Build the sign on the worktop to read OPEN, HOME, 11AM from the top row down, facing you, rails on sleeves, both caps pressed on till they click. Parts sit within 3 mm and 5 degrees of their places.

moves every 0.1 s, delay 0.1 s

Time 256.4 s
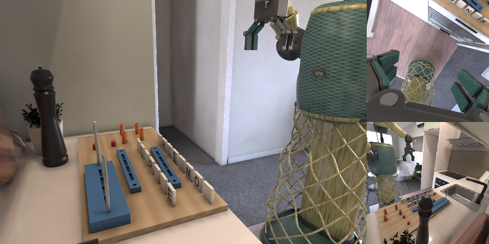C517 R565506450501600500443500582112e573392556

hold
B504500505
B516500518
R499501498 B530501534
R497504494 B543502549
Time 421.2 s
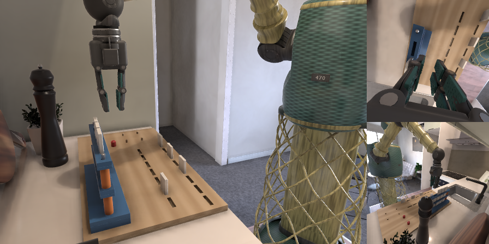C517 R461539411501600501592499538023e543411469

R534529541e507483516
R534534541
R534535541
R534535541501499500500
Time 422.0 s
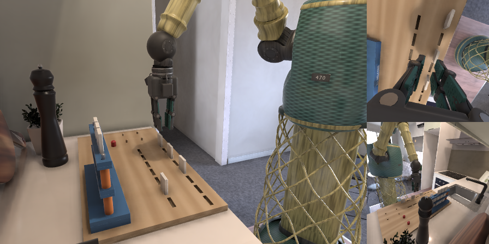C517 R489565444501600501592499539023e543405476

R506527506
R502520502
R500511500
R500505500
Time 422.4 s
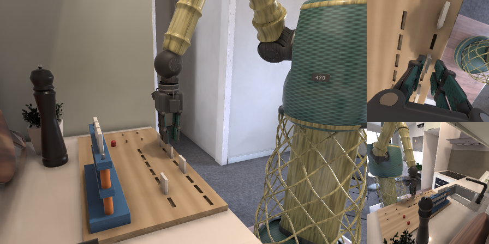C517 R491576447501600501592498539023e538410474

hold
hold
hold
R500504500
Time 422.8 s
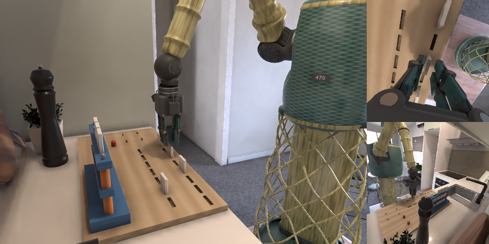C517 R491576447501600501592498539023e538410474

R501508500
R501512500
R500513500e490508500
R500511500e491507501
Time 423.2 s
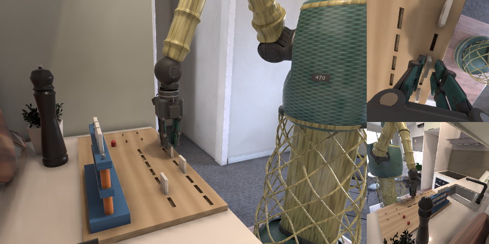C517 R491581447501600501592498539023e535413473

R500507500e495504500
R501503500e498502499
Re499500500
hold
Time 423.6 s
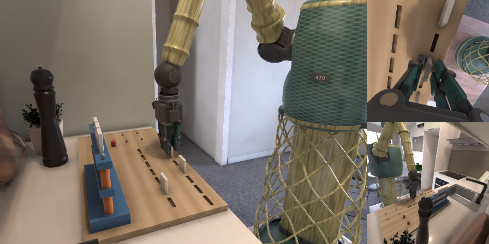C517 R491582447501600501592498539023e534414473

R500501500500500500477
hold
hold
hold
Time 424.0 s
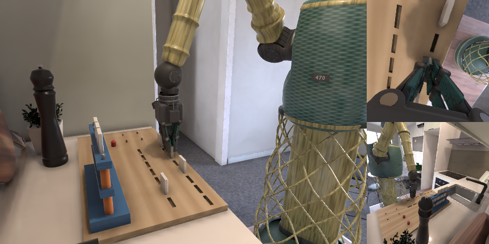C517 R491583447501600501592498539007e534415473

hold
hold
R500498500
R500494500
R500484500
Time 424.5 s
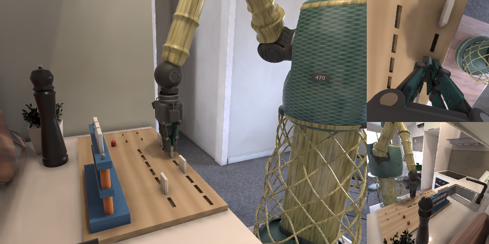C517 R491581447501600501592498539007e534414473

R500474500
R500466499
R497462496
R489461489
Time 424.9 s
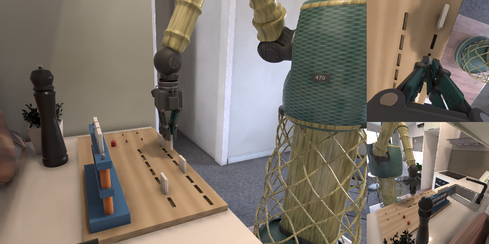C517 R490568446501600501592499539007e542405477

R479461481
R469462473
R462462467
R459462464499500500500
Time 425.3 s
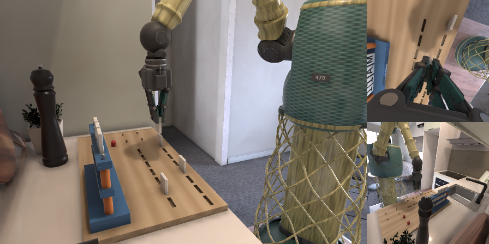C517 R478551435502600502592498539007e546403477

R459464464e491508496
R459469464e487513493
R460476464e484518489
R461487464e481525485
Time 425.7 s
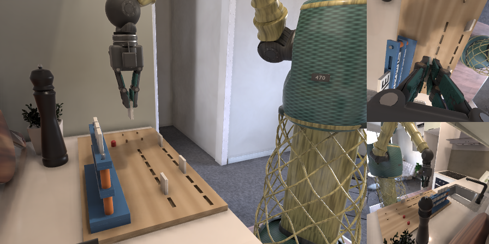C517 R460538420502600501592498539007e541409474

R462496465e478529483
R469506472e479529485
R476510480e482525488
R487511489e489516493
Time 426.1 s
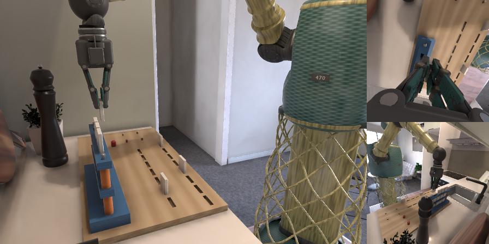C517 R446539408502600501592498539007e532421467

R495509495e494508496
Re498503498
hold
R501500500
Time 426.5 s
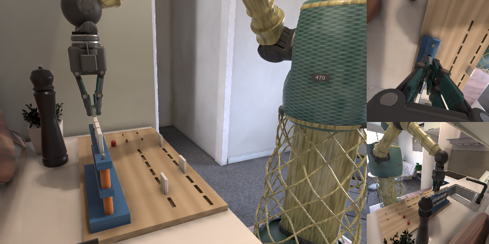C517 R445541407501600501592498539007e531423466

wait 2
R500502500
R500504500501501499500
R500506500
R500506500500500500500
